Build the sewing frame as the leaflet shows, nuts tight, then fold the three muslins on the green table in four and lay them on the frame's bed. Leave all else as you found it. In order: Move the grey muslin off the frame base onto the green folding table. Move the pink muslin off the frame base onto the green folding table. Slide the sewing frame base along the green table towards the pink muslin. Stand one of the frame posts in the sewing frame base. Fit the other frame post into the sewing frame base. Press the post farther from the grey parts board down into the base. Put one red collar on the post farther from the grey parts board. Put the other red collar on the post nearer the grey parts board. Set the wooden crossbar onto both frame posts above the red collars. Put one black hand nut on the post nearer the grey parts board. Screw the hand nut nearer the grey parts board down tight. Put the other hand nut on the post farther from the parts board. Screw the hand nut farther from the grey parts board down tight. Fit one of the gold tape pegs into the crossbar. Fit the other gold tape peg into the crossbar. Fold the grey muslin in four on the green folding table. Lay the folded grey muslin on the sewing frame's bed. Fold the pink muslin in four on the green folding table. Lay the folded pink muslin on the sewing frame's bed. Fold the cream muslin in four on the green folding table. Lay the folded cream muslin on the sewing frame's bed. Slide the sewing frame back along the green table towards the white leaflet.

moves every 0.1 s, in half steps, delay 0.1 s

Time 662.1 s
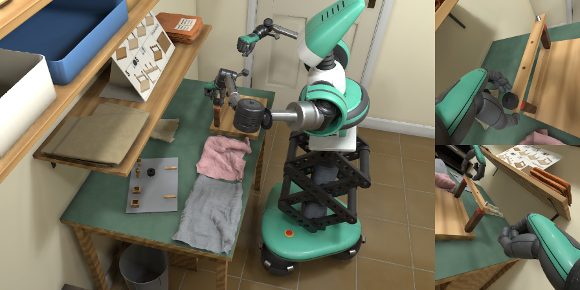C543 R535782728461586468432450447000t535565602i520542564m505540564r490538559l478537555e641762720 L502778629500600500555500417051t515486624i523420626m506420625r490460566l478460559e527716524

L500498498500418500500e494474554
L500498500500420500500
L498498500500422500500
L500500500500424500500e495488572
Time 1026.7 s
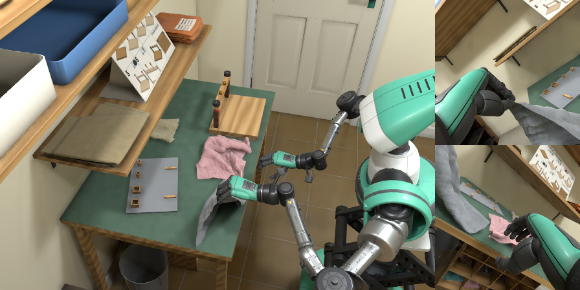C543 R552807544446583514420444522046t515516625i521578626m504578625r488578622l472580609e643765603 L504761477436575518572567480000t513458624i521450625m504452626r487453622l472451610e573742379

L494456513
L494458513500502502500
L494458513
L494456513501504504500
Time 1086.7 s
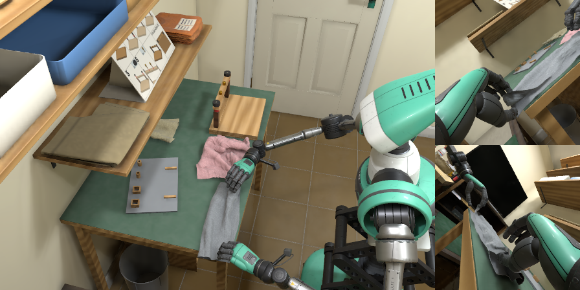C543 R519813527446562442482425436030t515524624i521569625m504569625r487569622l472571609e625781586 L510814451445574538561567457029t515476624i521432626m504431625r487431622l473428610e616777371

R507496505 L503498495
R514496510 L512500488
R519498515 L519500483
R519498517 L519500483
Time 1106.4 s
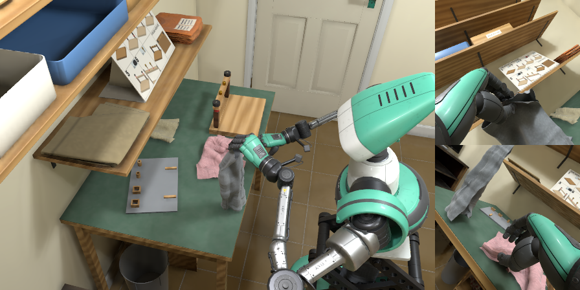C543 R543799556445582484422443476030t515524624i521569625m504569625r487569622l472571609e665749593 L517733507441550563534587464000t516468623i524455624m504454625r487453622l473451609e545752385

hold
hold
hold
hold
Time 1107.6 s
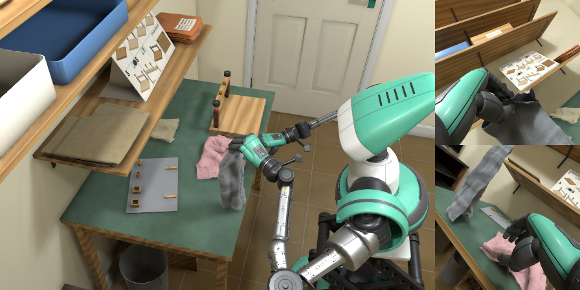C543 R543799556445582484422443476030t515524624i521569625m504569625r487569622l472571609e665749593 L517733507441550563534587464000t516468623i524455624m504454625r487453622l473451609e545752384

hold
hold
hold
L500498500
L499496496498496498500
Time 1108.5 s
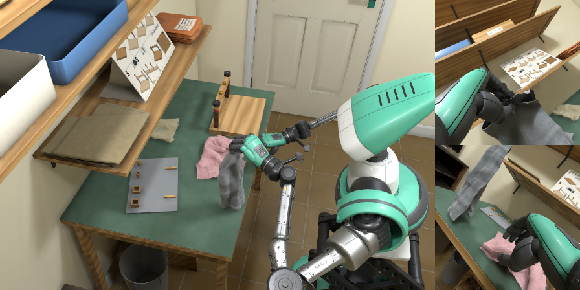C543 R543799556445582484422443476030t515524624i521569625m504569625r487569622l472571609e665749593 L517733505439552559538585464000t516468623i524455624m504454625r487453622l473451609e544750385

L498488476495478493500
L496488474493478493500
L496490474492478491500e487478516
L495490472494478491500i495508496e487478516
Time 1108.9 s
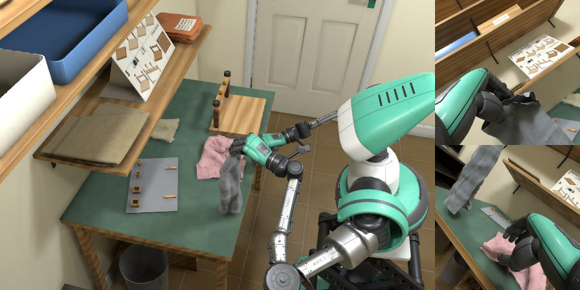C543 R543799556445582484422443476030t515524624i521569625m504569625r487569622l472571609e665749593 L516730500434558547548581467000t516467623i524455624m504454625r487453622l473451609e542748388

L494492475495478493500e489484518
L491494473495478493500e491488518
L491492471497478492500i499510496e493486517
L493496471496478490500e491488516
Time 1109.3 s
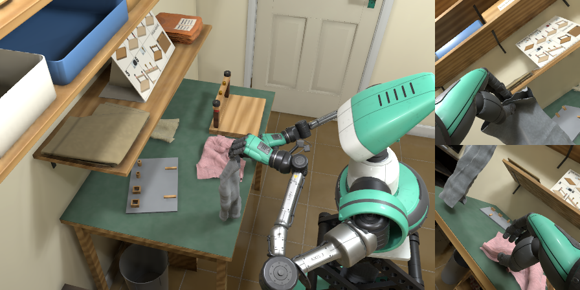C543 R543799556445582484422443476030t515524624i521569625m504569625r487569622l472571609e665749593 L515729494431564535557577472000t515467623i520454624m504454625r487453622l473451609e540744391

L491494471496478490500
L491494471496478490500
L491494471497478492500i495508496
L494496477497482492500
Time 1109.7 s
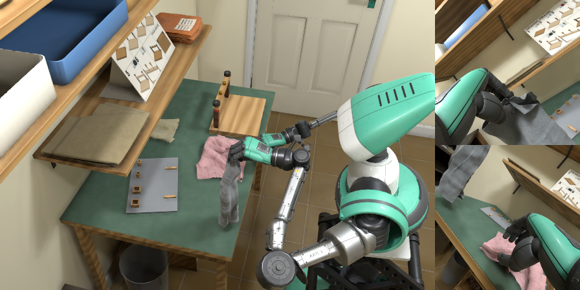C543 R543799556445582484422443476030t515524624i521569625m504569625r487569622l472571609e665749593 L513728487431569522566572479000t516467623i525455624m504454625r487453622l473451609e538742394

L495498485499488494500
L499500492500494498500i499510495
L499500496
hold
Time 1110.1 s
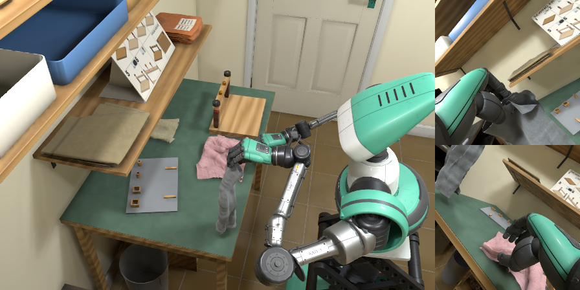C543 R543799556445582484422443476030t515524624i521569625m504569625r487569622l472571609e665749593 L512728484432572515570570485000t515466623i521453624m504454625r487453622l473451609e537741396

Li496509496
hold
hold
B500499500
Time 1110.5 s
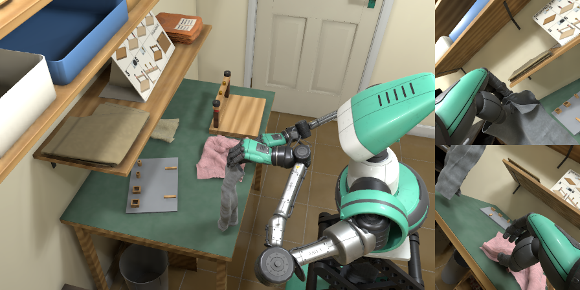C543 R543799556445582484422443476030t515524624i521569625m504569625r487569622l472571609e665749593 L512728483432572515570570485000t515466623i523454624m504455625r487453622l473451609e537741396

B500496500
Li497510495 B499491500
B498487500
B498482500
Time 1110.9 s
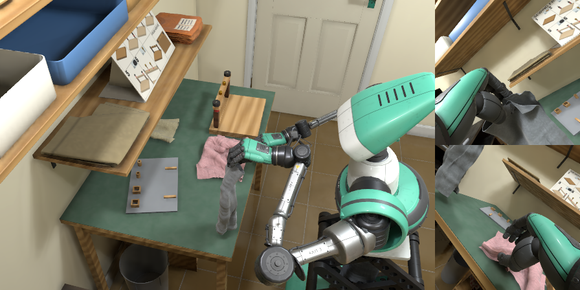C543 R544799557445582484422443476030t515524624i521569625m504569625r487569622l472571609e666749595 L512728484432572515570570485000t515466623i521453624m504454625r487453622l473451609e538741397

B498478500
B497474500
B496471500
B496467500
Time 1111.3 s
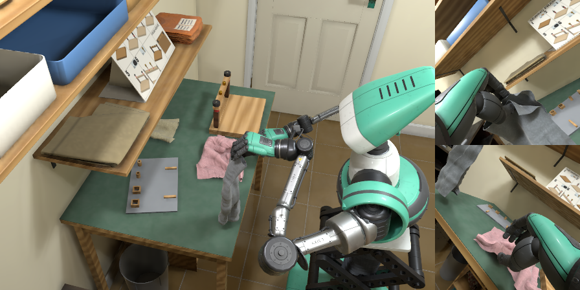C543 R547799565445582484422443476030t515524624i521569625m504569625r487569622l472571609e669749603 L516728493432572515570570485000t514466623i518452624m504454625r487453622l473451609e541741405

B496464500
B496460499
B495457499
B495453500
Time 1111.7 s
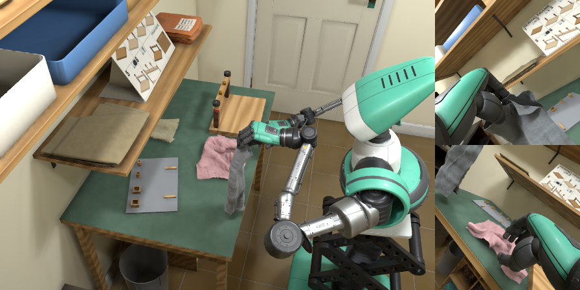C543 R553799579445582484422443476030t515524624i521569625m504569625r487569622l472571609e675749616 L521728506432572515570570485000t514466623i518452624m504454625r487453622l473451609e546741419

B495451500
B494448500
B494446500
B494444500
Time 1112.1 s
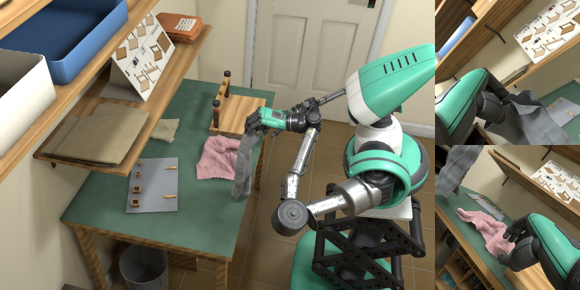C543 R560799598445582484422443476030t515524624i521569625m504569625r487569622l472571609e682749635 L529728526432572515570570485000t514466623i518452624m504454625r487453622l473451609e554741438

B494442499
B493440499
B493439500
B493438500
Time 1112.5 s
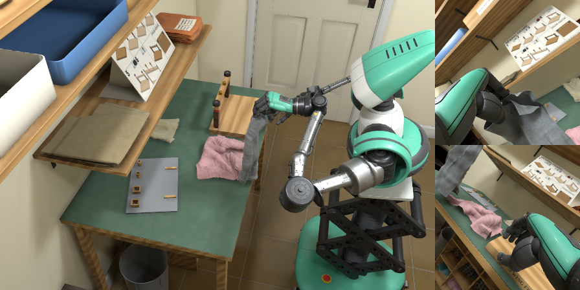C543 R569799620445582484422443477030t515524624i521569625m504569625r487569622l472571609e691749658 L538728548432572515570570485000t514466623i518452624m504454625r487453622l473451609e563741460

B493438500
B493437500
B493437500
B493437499
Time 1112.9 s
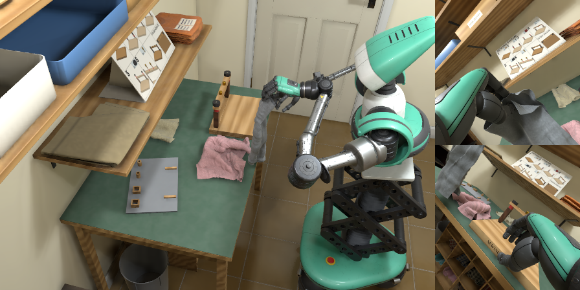C543 R579799644445582484422443477030t515524624i521569625m504569625r487569622l472571609e701749682 L548728572432572515570570485000t514466623i518452624m504454625r487453622l473451609e572741484

B493438499
B493438500
B493439500
B493441500
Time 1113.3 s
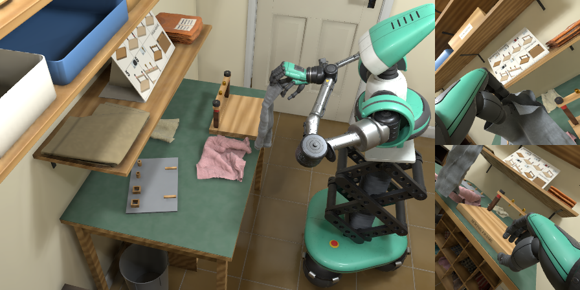C543 R589799669445582484422443477030t515524624i521569625m504569625r487569622l472571609e711749706 L557728597432572515570570485000t514466623i518452624m504454625r487453622l473451609e582741509

B493443499
B494444500
B494446500
B495449500
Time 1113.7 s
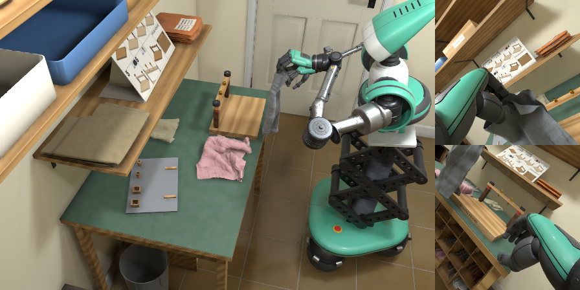C543 R598799691445582484422443477030t515524624i521569625m504569625r487569622l472571609e720749728 L567728619432572515570570485000t514466623i518452624m504454625r487453622l473451609e591741531

B495452499
B495454500
B495457500
B495461500
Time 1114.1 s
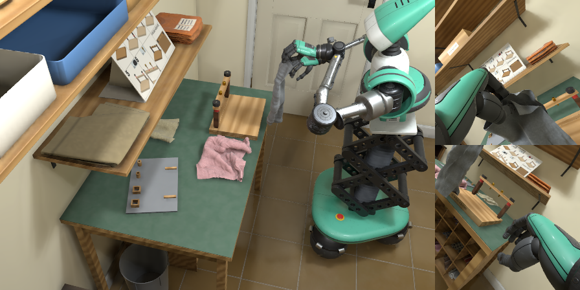C543 R605799711445582484421443477030t515524624i521569625m504569625r487569622l472571609e728749747 L574728638432572515570570485000t514466623i518452624m504454625r487453622l473451609e598741550

B496465499
B496468500
B497472500
B497476500
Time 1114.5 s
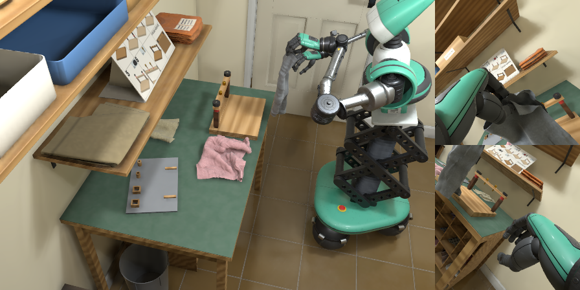C543 R611799725445582484422442477030t515524624i521569625m504569625r487569622l472571609e734749761 L580728653432572515570570484000t514466623i518452624m504454625r487453622l473451609e604741564

B498480500
B498483500
B499488500
B499492500
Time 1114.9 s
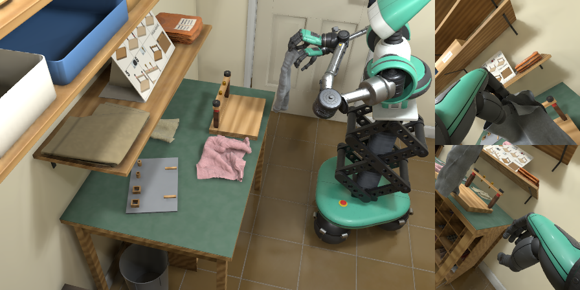C543 R615799733445582484422442477030t515524624i521569625m504569625r487569622l472571609e737749769 L583728661432572515570570484000t514466623i518452624m504454625r487453622l473451609e608741573

hold
hold
hold
hold
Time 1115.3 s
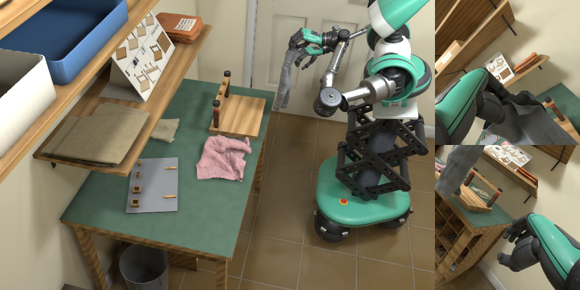C543 R615799735445582484422443477030t515524624i521569625m504569625r487569622l472571609e738749771 L584728663432572515570570484000t514466623i518452624m504454625r487453622l473451609e608741574

hold
hold
hold
hold
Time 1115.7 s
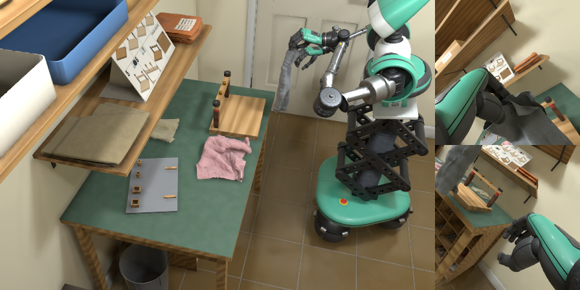C543 R615799735445582484421443477030t515524624i521569625m504569625r487569622l472571609e738749771 L584728663432572515570570484000t514466623i518452624m504454625r487453622l473451609e608741574

hold
hold
hold
hold
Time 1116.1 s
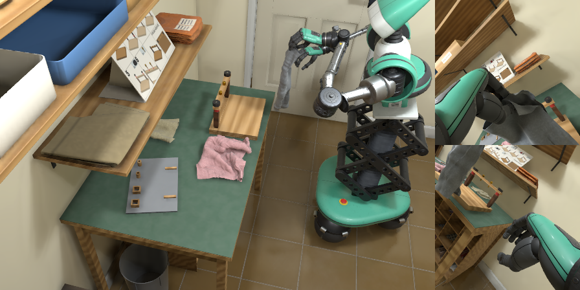C543 R615799735445582484421443477030t515524624i521569625m504569625r487569622l472571609e738749771 L584728662432572515570570485000t514466623i518452624m504454625r487453622l473451609e608741574

hold
hold
hold
hold
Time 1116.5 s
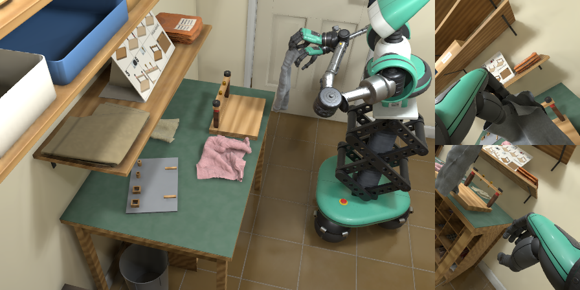C543 R615799735445582484421443477030t515524624i521569625m504569625r487569622l472571609e738749771 L584728662432572515570570485000t514466623i518452624m504454625r487453622l473451609e608741574

hold
hold
hold
hold
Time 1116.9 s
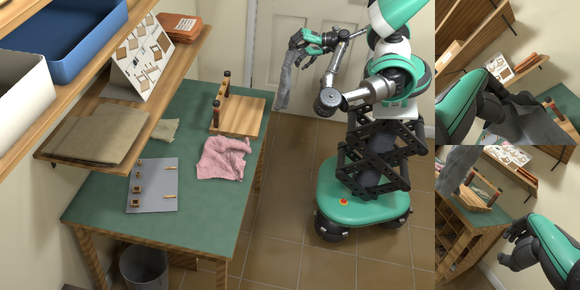C543 R615799735445582484421443477030t515524624i521569625m504569625r487569622l472571609e738749771 L584728662432572515570570485000t514466623i518452624m504454625r487453622l473451609e608741574

hold
hold
hold
hold
